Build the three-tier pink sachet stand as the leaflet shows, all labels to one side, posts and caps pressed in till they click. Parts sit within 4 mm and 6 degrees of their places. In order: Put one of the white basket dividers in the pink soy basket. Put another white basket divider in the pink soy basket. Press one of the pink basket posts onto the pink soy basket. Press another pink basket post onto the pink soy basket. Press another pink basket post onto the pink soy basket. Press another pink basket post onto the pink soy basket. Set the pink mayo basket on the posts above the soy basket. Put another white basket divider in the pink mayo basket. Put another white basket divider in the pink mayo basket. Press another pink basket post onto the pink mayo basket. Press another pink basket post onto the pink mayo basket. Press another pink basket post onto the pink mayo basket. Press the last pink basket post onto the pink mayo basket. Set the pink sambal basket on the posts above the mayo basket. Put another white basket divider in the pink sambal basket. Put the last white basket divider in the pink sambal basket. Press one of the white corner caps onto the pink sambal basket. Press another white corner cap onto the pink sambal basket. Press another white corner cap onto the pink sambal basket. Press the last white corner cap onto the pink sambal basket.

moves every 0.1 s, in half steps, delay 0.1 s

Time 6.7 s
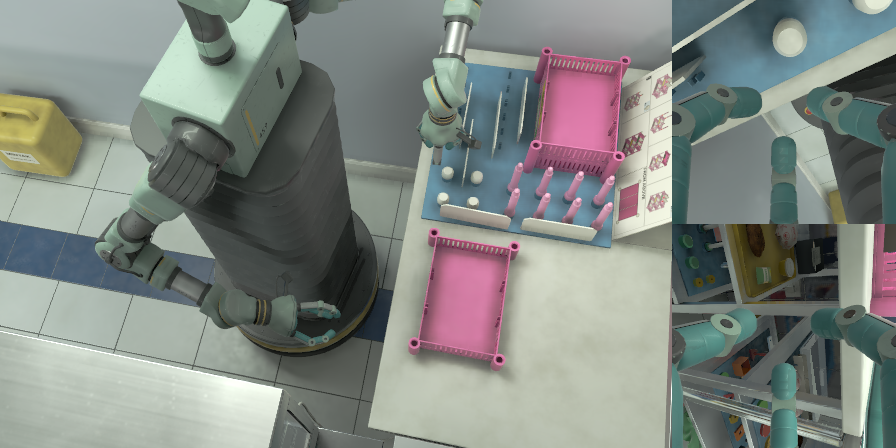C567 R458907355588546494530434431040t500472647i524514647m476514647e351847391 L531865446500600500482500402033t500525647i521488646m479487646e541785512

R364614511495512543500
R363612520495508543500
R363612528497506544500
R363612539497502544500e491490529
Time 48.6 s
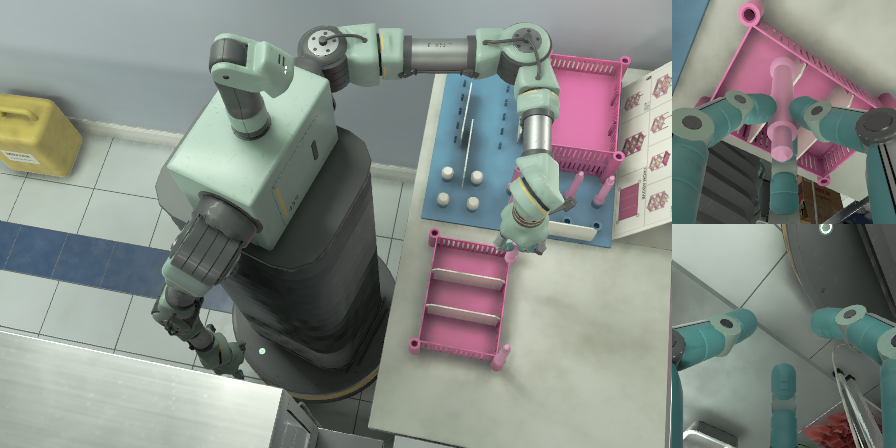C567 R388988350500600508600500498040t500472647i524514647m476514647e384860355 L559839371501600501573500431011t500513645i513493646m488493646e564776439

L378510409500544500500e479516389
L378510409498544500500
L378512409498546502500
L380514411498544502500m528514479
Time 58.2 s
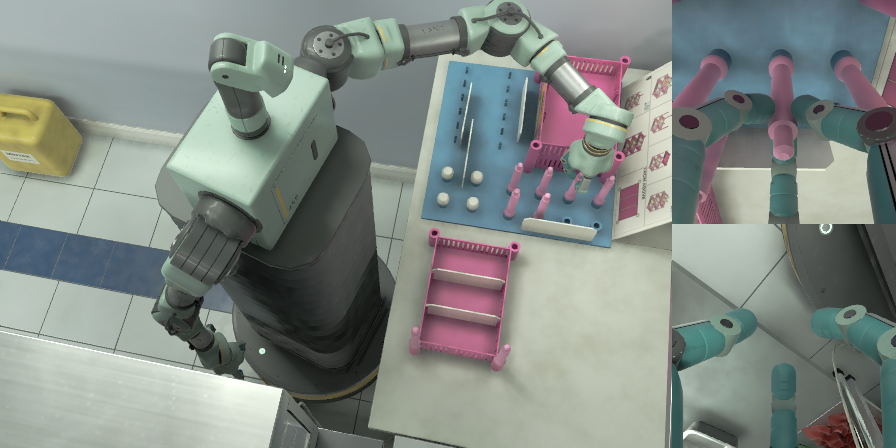C567 R388988351501600508600500498040t500472647i524514647m476514647e385860355 L608862422500600499595500531012t500513645i513493645m488493645e560791473

Li467519471m533519471
Lt500473481i466519470m534520470
L496494500t500472481
L496478500i466520469m534520469
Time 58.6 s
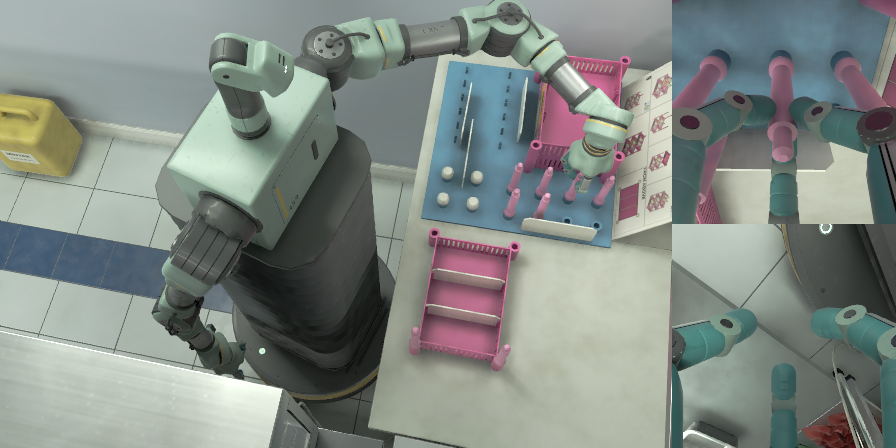C567 R388988350500600508600500498040t500472647i524514647m476514647e385860355 L608863422500600499595500531011t500512645i512493645m488493645e560791473

L496456498
L496432488500504500500
L491418470500510500500
L480414438500522500500
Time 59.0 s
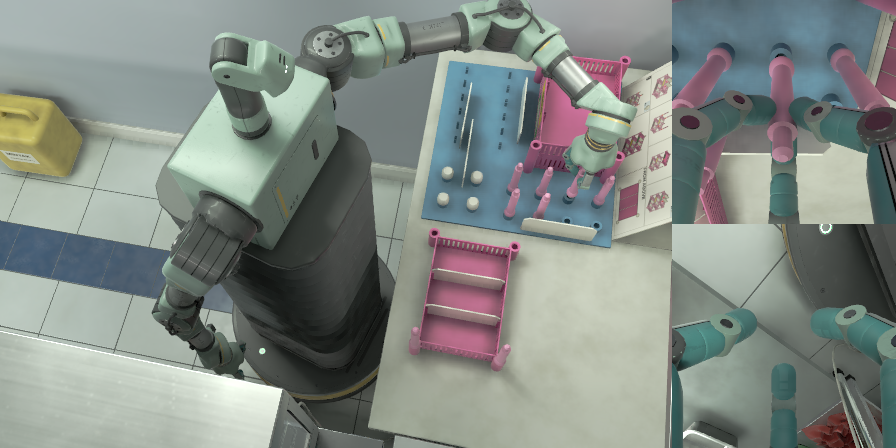C567 R388988351500600508600500498040t500472647i524514647m476514647e385860355 L607853420500600499596500529011t500512645i512493645m488493645e561786473

L468420409502532500500
L449438391502544500500
L431458386502550500500
L409480398500554502500
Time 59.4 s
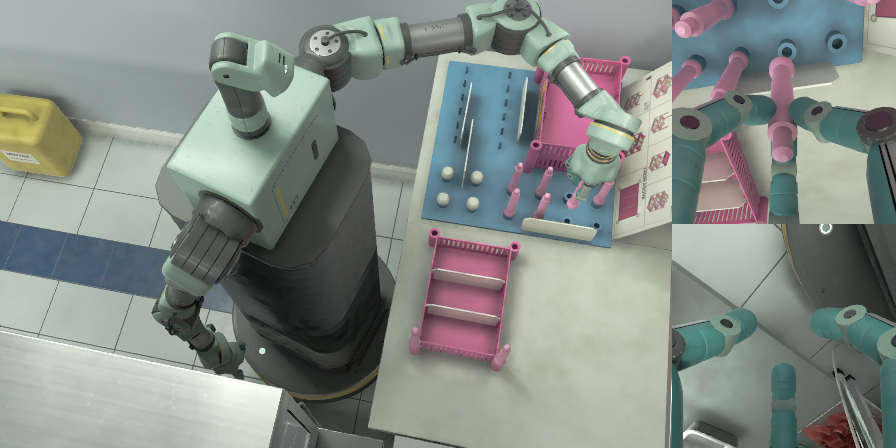C567 R388988350500600508600500498040t500472647i524514647m476514647e385860355 L600842403500600500600500506011t500512645i512493645m488493645e563780463

L392498413500556502500
L382512437500552502500
L383518455500548500500
L399518475498536500500
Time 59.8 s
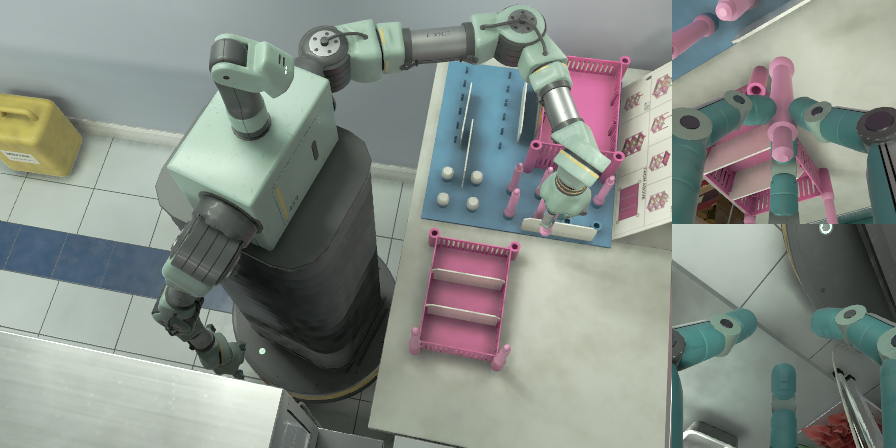C567 R388988350501600508600500498040t500472647i524514647m476514647e385860355 L581843390500600501597500474011t500512645i512493645m488493645e564780458

L424516486498526502500
L456510495500514502500
hold
L492498500500502500500
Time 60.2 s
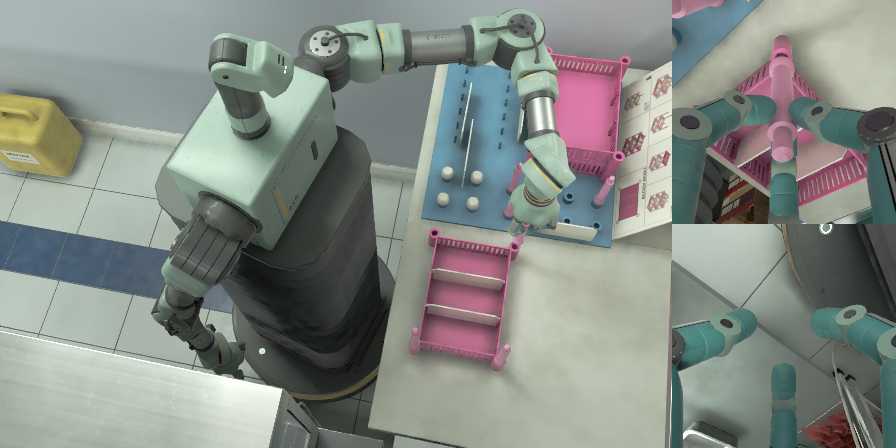C567 R388988350500600508600500498040t500472647i524514647m476514647e385860355 L571846388500600500593501463011t500512645i512493645m488493645e564782458

hold
hold
L498498502
L498502502
L498508500498500498500
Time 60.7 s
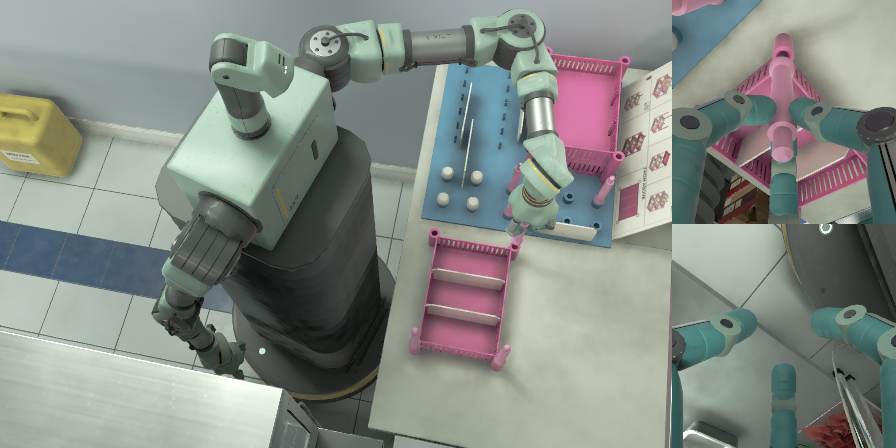C567 R388988350501600508600500498040t500472647i524514647m476514647e385860355 L571846388500600500593501463011t500512645i512493645m488493645e564782458

L496510500
L496512500
L496512502
L498512502498500500500
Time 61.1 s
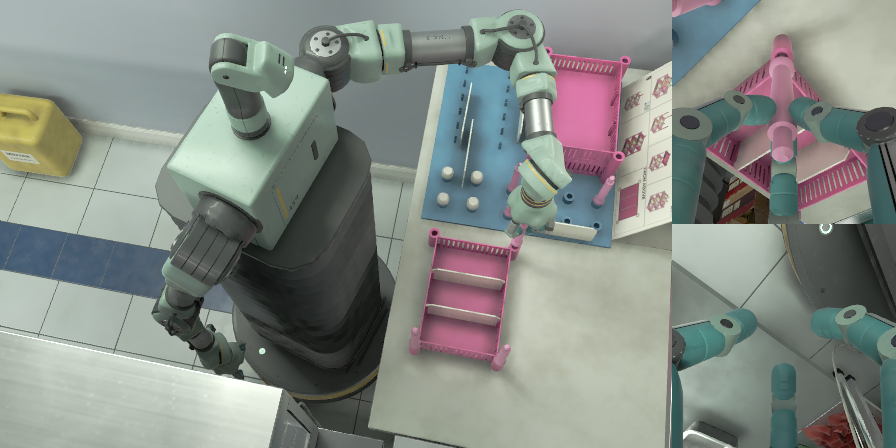C567 R388988350500600508600500498040t500472647i524514647m476514647e385860355 L571848388500600499593500463011t500512645i512493645m488493645e564784458

L498510502
L498510500
L498512500
L498512500
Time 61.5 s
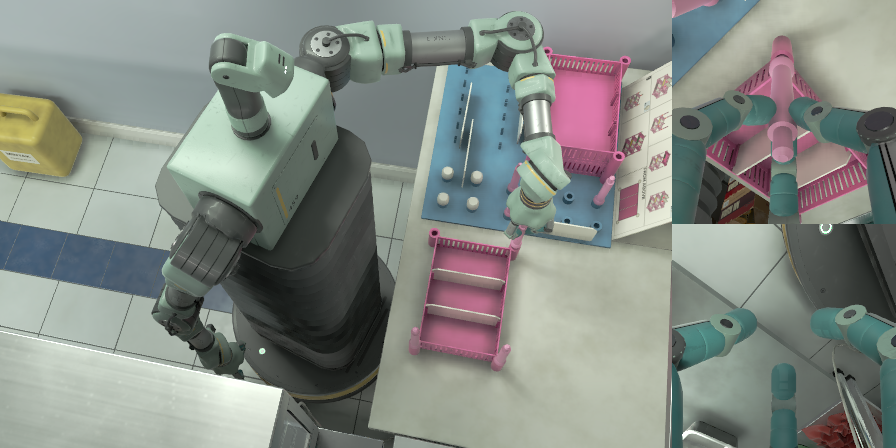C567 R388988350500600508600500498040t500472647i524514647m476514647e385860355 L571851388500600498593499463011t500512645i512493645m488493645e564785459

L498512500500500498500
L496510500
L496512500
L496512500
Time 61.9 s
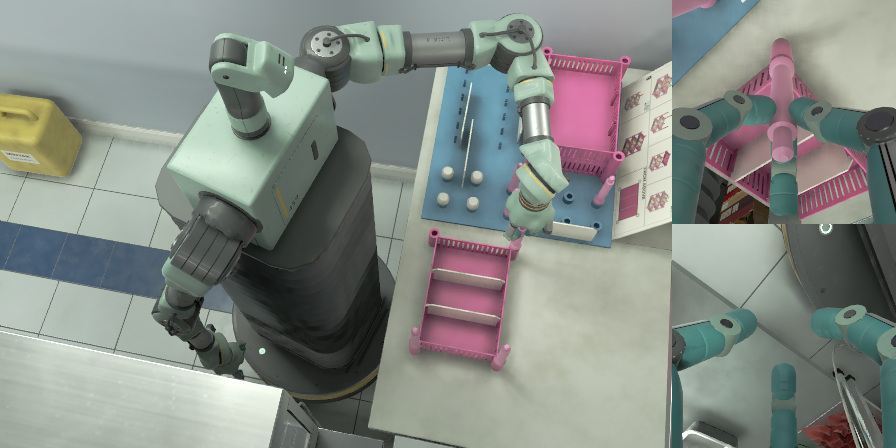C567 R388988350500600508600500498040t500472647i524514647m476514647e385860355 L571853388501600499593499463011t500512645i512493645m488493645e564786459

L498512500
L498512502
L498514502
L498518502
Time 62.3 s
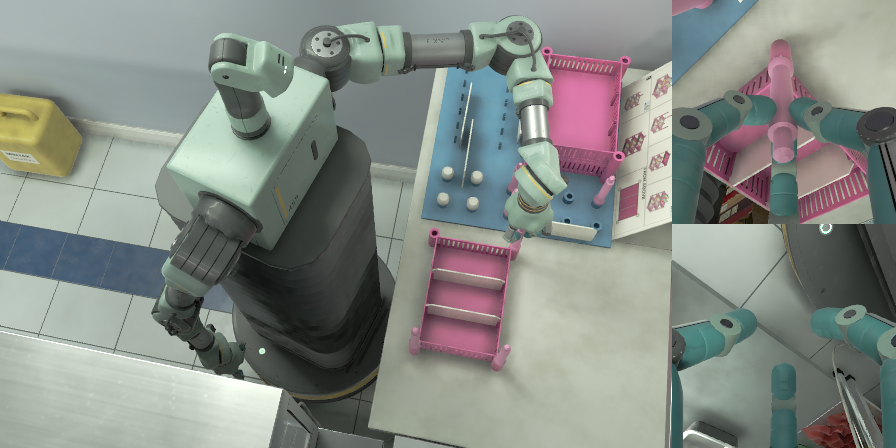C567 R388988350501600508600500498040t500472647i524514647m476514647e385860355 L571854388501600498593498463010t500512645i512493645m488493645e563788459

L498522502
L500498502500500500500i466519470m534519470
L498496502
hold
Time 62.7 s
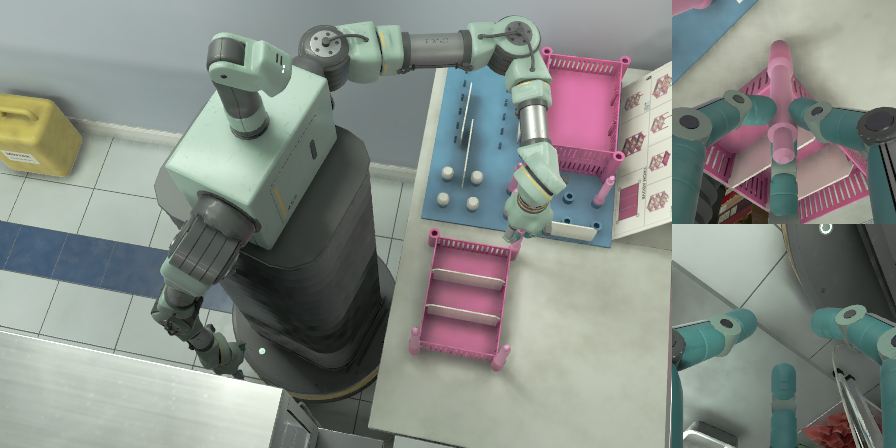C567 R388988350501600508600500498040t500472647i524514647m476514647e385860355 L571855388501600498593498463010t500512645i512493644m488493645e563788459

hold
hold
hold
L496496502502500502500t500478486i473516479m528516478
Lt500492496i490506494m510506494
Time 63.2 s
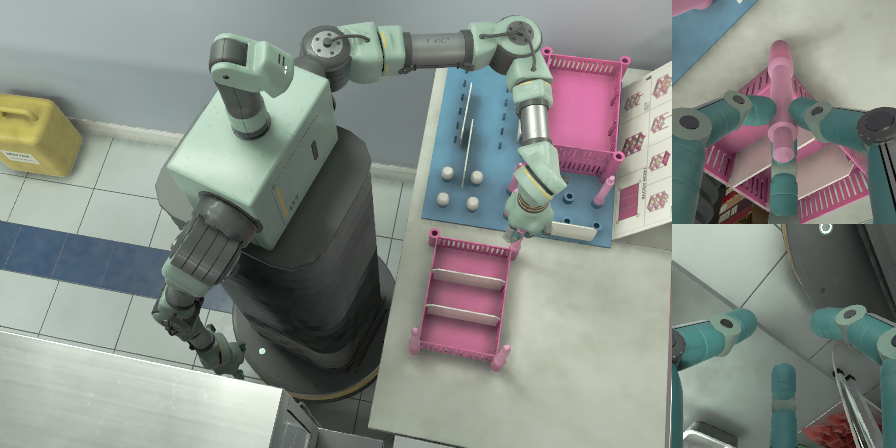C567 R388988350501600508600500498040t500472647i524514647m476514647e385860355 L571855388501600498593498463010t500512645i512493644m488493645e563788459

Lt500501500i501500500m500499500
L498492500t500502500i501499500m499499500
L498474500t500503500i502499500m498499500
L498454500t500503500i502498500m497498500
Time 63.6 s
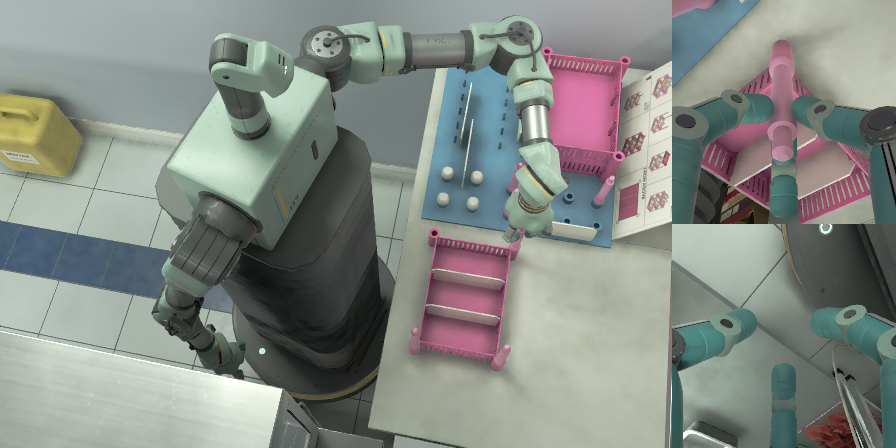C567 R388988350500600508600500498040t500472647i524514647m476514647e385860355 L571854388500600499593499463015t500515645i514492645m486492645e563787459

L500432502t500513500i512493500m489493500
L504424504500498500500t500514501i512493501m488493501
L520436513500490500500t500511501
L543456527500480500500t500505501m495497501
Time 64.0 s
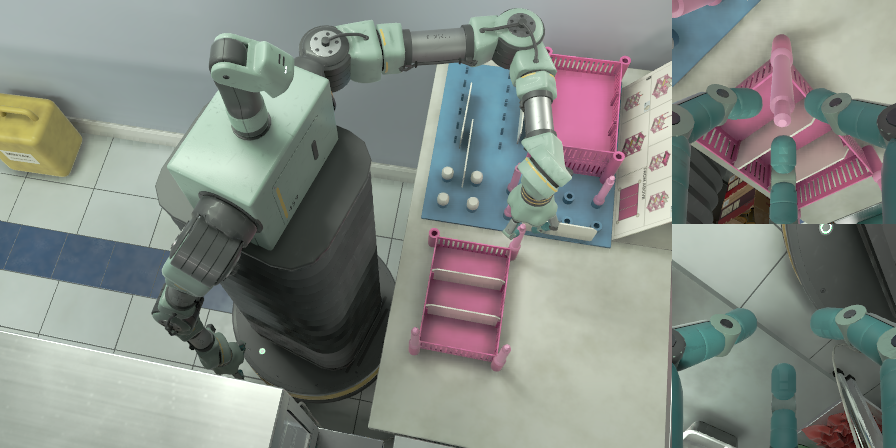C567 R388988350501600508600500498040t500472647i524514647m476514647e385860355 L571843389500600499593499463040t500528646i525485646m476486646e564780460

L575480544500466500500
L600496559502456500500t500501500
L616508569502448500500t500501500
L622516575502446500500
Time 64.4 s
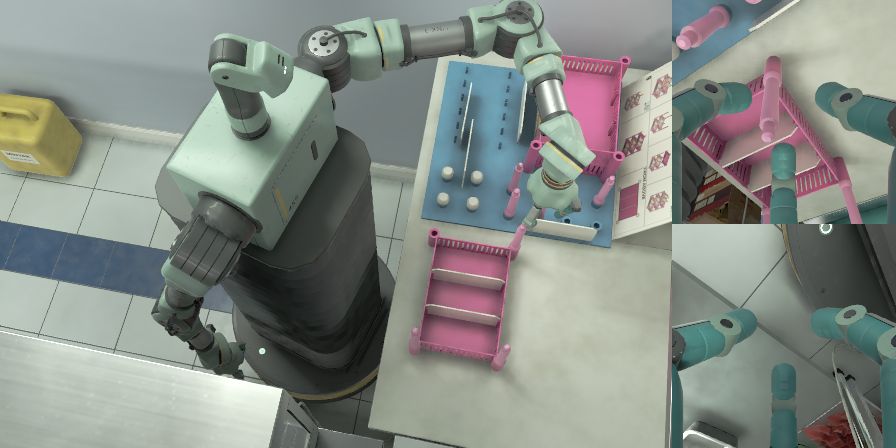C567 R388988350501600508600500498040t500472647i524514647m476514647e385860355 L582840395500600499598499480046t500531647i527484646m473484647e564778463

L624520575502444500500
L622524573502444500500
L618526571502446500500
L608530565502452498500
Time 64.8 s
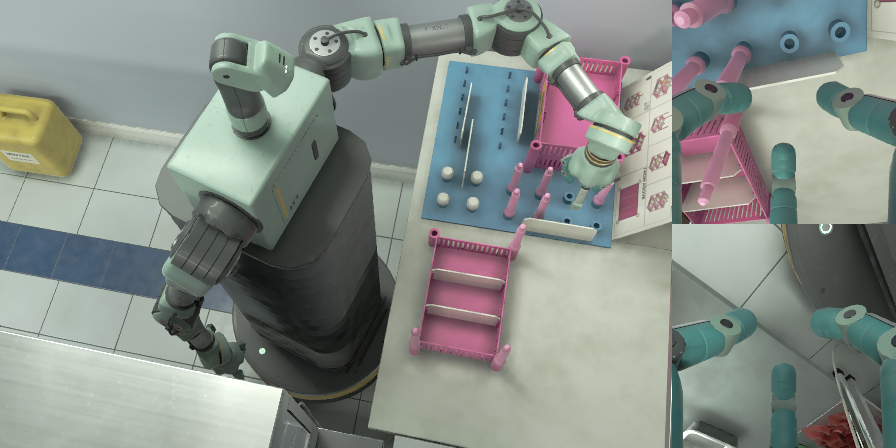C567 R388988350500600508600500498040t500472647i524514647m476514647e385860355 L607844409499600500598501517047t500532647i527484646m473484647e563781463

L587528554500460498500
L563524538500472498500
L537514521500484498500
hold
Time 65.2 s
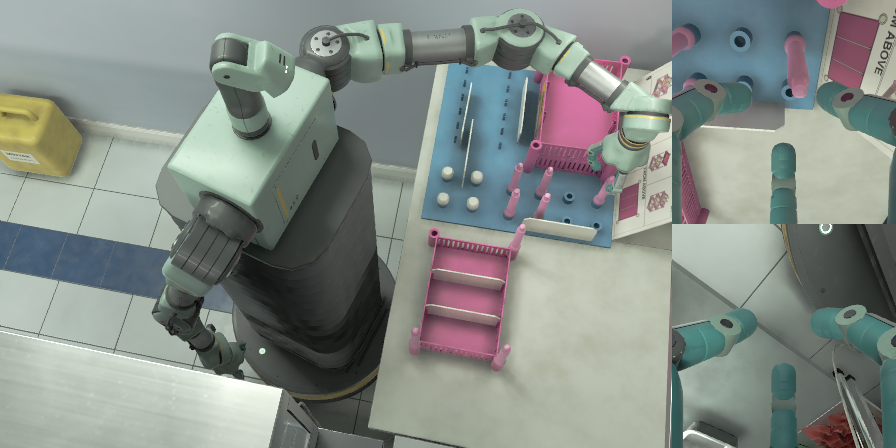C567 R388988350500600508600500498040t500472647i524514647m476514647e385860355 L622849418499600500592501539047t500532647i527484646m473484647e564784456

L502498502502498498500
hold
hold
L496524498t500496500i497502500m504502500
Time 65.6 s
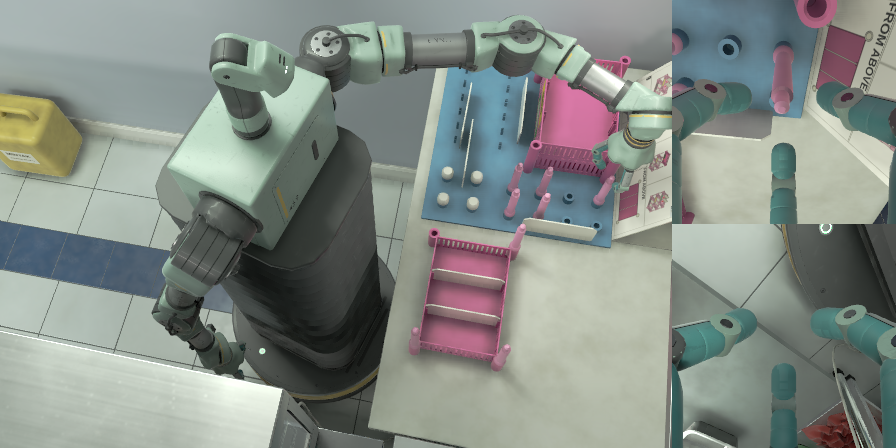C567 R388988351500600508600500498040t500472647i524514647m476514647e385860355 L624850419499600501591500541047t500532647i527484646m473484647e564784456

L498550496498500498500t500488500i491506500m510506500
L496564496t500488500i491506500m510506500
L498558500t500488500i490506500m511507500
L496540500t500492500i490506500m510506500
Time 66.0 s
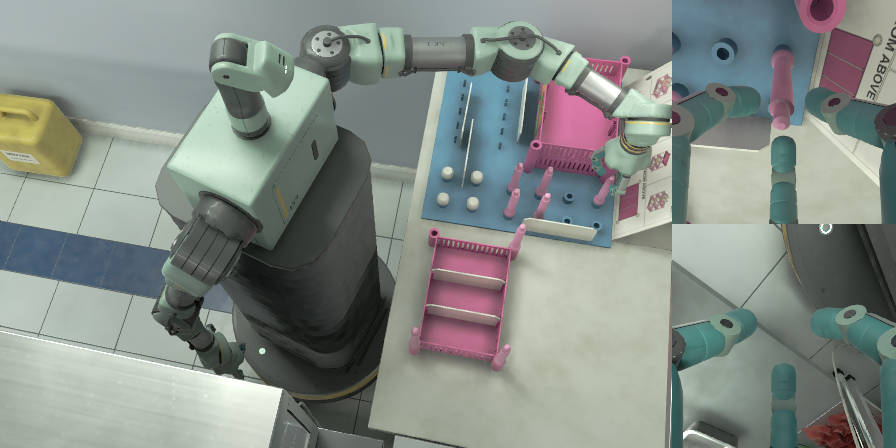C567 R388988350500600508600500498040t500472647i524514647m476514647e385860355 L624858419500600500591500541026t500520647i519489646m482489647e564789454

L496522500i496502500m505503500
Lt500496500i496502500m504502499
Lt500491496i489506494m512507493
Lt500483490i479512486m522513485
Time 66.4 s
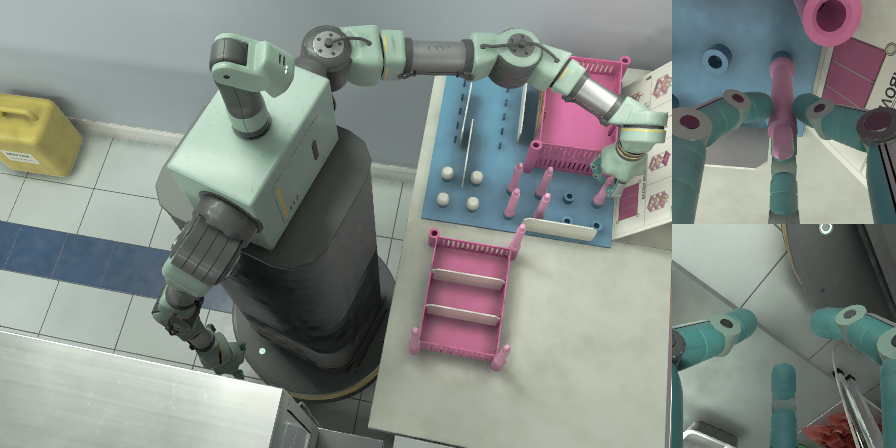C567 R388988350501600508600500498040t500472647i524514647m476514647e385860355 L623862419500600500591500541014t500514647i514492647m487492647e563791454

Lt500480488i475515482m526515481
Lt500483489i477513484m524514483
Lt500482490i477514484m524514483
Lt500482489i476514483m525515482
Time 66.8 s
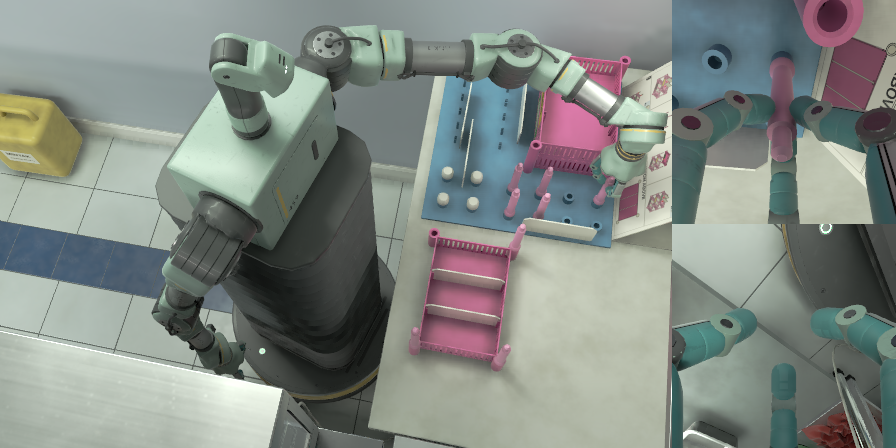C567 R388988350500600508600500498040t500472647i524514647m476514647e385860355 L624863419500600500591500541011t500513646i513492646m488493646e563791454

L498494500t500480488i474515481m527516480
L498476500
L496452498i474516480
L492426488500504500500
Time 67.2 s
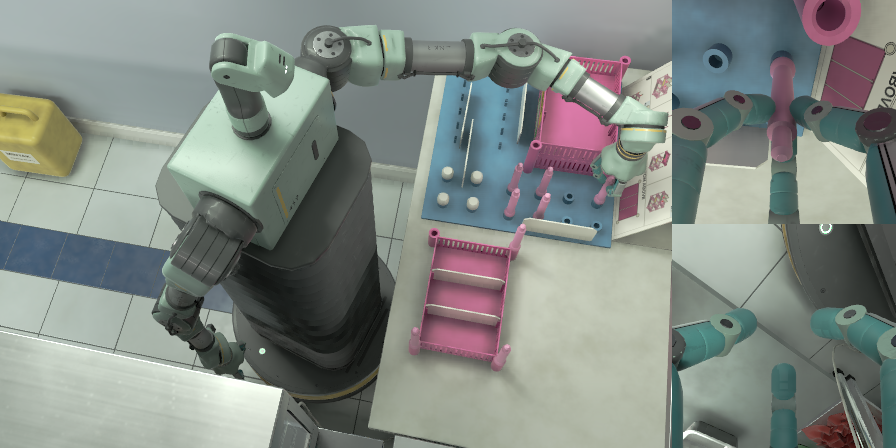C567 R388988350500600508600500498040t500472647i524514647m476514647e385860355 L624860418500600500591500541011t500513646i513493646m488493646e564789454

L481414470500508500500
L464412441500520500500
L448422411500530500500
L431440392502540500500
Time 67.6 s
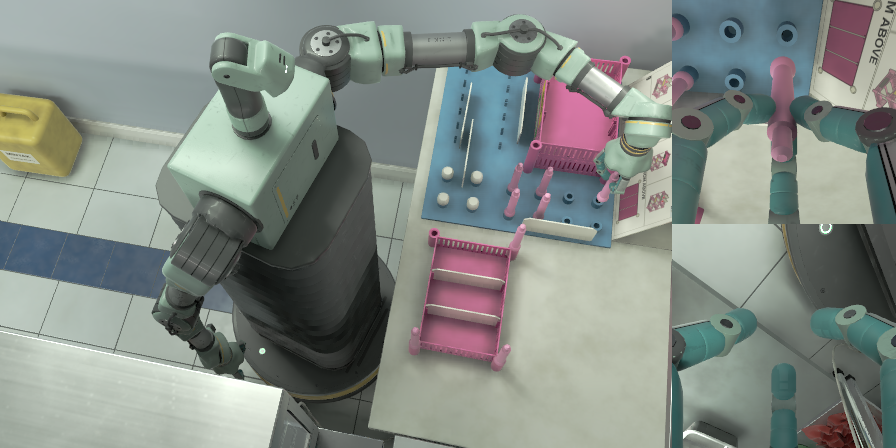C567 R388988351500600508600500498040t500472647i524514647m476514647e385860355 L620847412500600499594500534011t500513646i513493646m488493646e564783456

L419456384502546500500
L407472386500550502500
L399482391500554502500
L387490403500560502500
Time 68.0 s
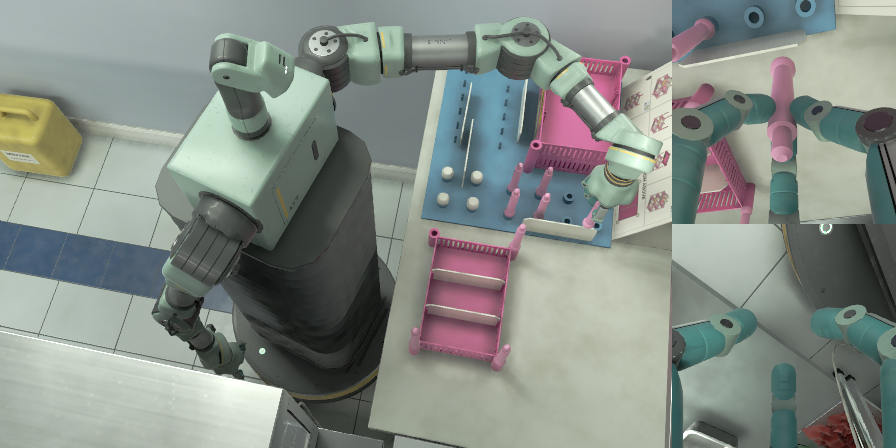C567 R388988350500600508600500498040t500472647i524514647m476514647e385860355 L606840392500600500600500507011t500513646i513493646m488493646e565778450

L378494417500562500500
L366500438498566502500
L359504456498566502500
L355506480500566502500e500512506
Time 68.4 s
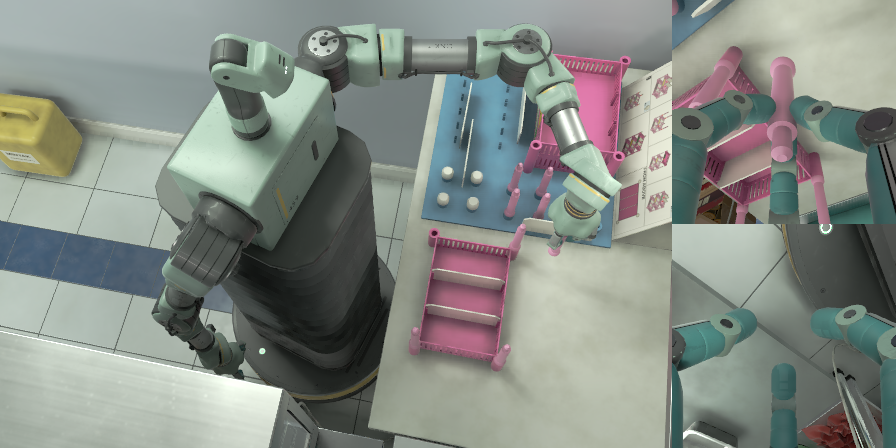C567 R388988350501600508600500498040t500472647i524514647m476514647e385860355 L582840377500600500593500464011t500513646i513493646m488493646e565777445

L354508500500566502500
L355510524500564502500
L357510542500560502500
L361512558500556502500
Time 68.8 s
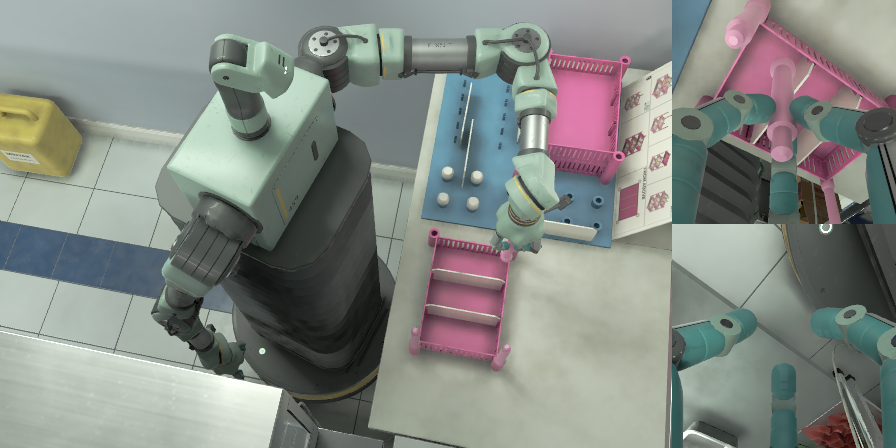C567 R388988350501600508600500498040t500472647i524514647m476514647e384860355 L560842378500600500576500434011t500513646i513493646m488493646e565778447

L368512568500552502500
L376512575500548502500
L388510577500542502500
L410508568500534502500
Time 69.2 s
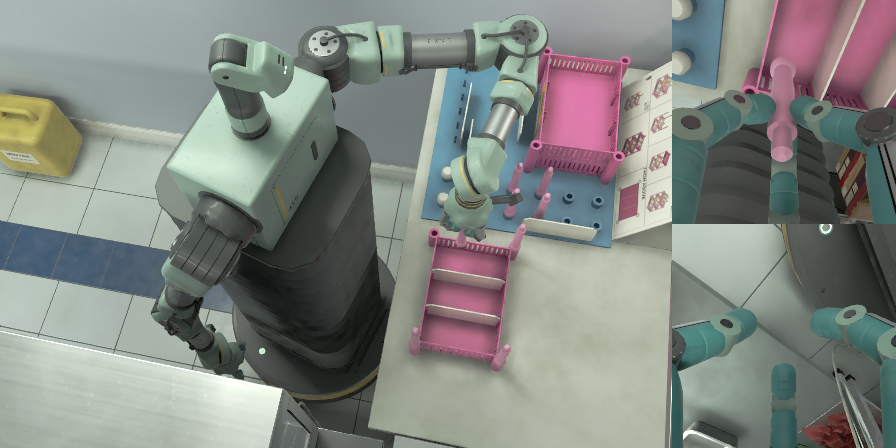C567 R388988350501600508600500498040t500472647i524514647m476514647e384860355 L535844391500600500549500413011t500513646i513493646m488493646e564780454

L433506552500524502500
L461504531502514502500
hold
hold
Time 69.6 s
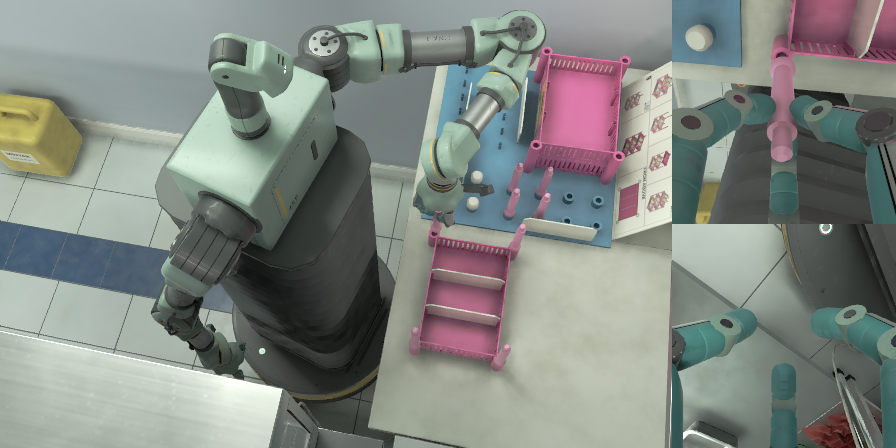C567 R388988350501600508600500498040t500472647i524514647m476514647e384860355 L526845398500600500539500408011t500513646i513493646m488493646e564781456

hold
hold
Lm527514480
hold
L498498502
